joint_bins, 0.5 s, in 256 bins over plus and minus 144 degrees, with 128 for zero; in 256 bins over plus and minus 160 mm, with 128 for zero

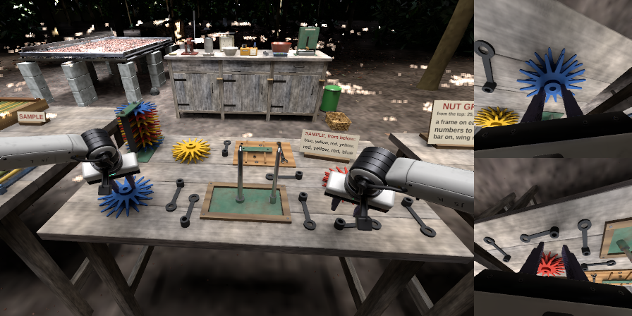R joints 93 17 -108 74 -112 63 -108, 661 -98 74, 50 -5 -87, 10 99 0, 46. L joints 103 71 -122 88 -115 58 -107, 535 568 53, 35 35 -87, -71 71 0, 38. Torso joints 319. Base. Camera 153 32 528, 78 29 -55, 35 -94 0

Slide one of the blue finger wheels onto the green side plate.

128 128 128 128 128 128 128 91 134 120 131 132 131 140 135 59 128 128 128 128
